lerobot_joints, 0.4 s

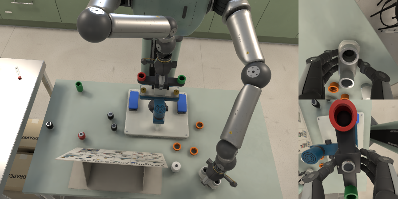R joints 110 5 -104 136 -67 5 40, 276 -5 255, 0 1 -100, -100 0 0, 56, tips 0 -37 144, 23 37 147, 0 37 147, -23 37 146. L joints 81 17 -126 49 -54 18 -96, 646 246 36, 0 -1 -100, 70 -72 0, 41, tips 0 29 144, 23 -30 146, 0 -30 146, -23 -30 146. Torso joints 786. Base. Camera 983 -72 1182, -54 2 -84, -5 100 5
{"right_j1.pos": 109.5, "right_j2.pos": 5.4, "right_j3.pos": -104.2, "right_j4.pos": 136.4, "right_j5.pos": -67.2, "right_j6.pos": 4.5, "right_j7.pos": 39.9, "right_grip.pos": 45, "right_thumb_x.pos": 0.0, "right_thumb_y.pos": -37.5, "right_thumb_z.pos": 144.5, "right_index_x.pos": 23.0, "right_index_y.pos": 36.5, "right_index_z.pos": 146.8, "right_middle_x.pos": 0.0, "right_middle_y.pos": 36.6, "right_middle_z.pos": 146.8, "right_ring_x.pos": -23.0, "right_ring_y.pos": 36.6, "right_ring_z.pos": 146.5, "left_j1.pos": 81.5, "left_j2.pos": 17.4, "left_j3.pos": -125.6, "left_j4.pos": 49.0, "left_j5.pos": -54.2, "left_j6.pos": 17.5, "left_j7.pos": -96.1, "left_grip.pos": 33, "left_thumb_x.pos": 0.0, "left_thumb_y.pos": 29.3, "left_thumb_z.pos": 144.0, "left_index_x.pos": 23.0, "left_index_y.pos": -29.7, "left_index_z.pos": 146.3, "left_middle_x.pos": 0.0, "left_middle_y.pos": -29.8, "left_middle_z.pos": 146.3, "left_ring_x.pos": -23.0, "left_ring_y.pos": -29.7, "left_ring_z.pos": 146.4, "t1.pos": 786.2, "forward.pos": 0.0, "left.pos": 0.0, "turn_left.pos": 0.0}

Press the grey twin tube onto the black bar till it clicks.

{"right_j1.pos": 109.5, "right_j2.pos": 5.3, "right_j3.pos": -104.2, "right_j4.pos": 136.4, "right_j5.pos": -67.2, "right_j6.pos": 4.5, "right_j7.pos": 39.9, "right_grip.pos": 57, "right_thumb_x.pos": 0.0, "right_thumb_y.pos": -45.9, "right_thumb_z.pos": 144.5, "right_index_x.pos": 23.0, "right_index_y.pos": 45.2, "right_index_z.pos": 146.8, "right_middle_x.pos": 0.0, "right_middle_y.pos": 43.8, "right_middle_z.pos": 146.8, "right_ring_x.pos": -23.0, "right_ring_y.pos": 45.3, "right_ring_z.pos": 146.5, "left_j1.pos": 81.6, "left_j2.pos": 17.5, "left_j3.pos": -125.6, "left_j4.pos": 49.2, "left_j5.pos": -54.2, "left_j6.pos": 17.4, "left_j7.pos": -96.0, "left_grip.pos": 21, "left_thumb_x.pos": 0.0, "left_thumb_y.pos": -7.4, "left_thumb_z.pos": 127.2, "left_index_x.pos": 23.0, "left_index_y.pos": -5.8, "left_index_z.pos": 138.3, "left_middle_x.pos": 0.0, "left_middle_y.pos": -8.1, "left_middle_z.pos": 140.0, "left_ring_x.pos": -23.0, "left_ring_y.pos": -5.8, "left_ring_z.pos": 139.4, "t1.pos": 786.2, "forward.pos": 0.0, "left.pos": 0.0, "turn_left.pos": 0.0}
